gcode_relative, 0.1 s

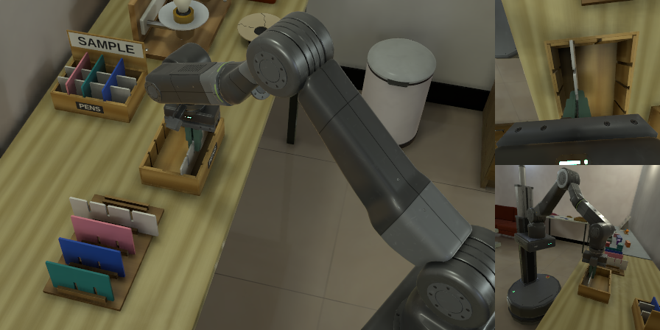R 711 -48 56, 0 0 -100, 89 45 0, 3. Base. Camera -44 632 1119, 44 -50 -75, -75 -66 1

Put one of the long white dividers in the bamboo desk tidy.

G91 G1 X0.0 Y-0.1 Z2.5 A0.0 B0.0 C0.0 S0.0
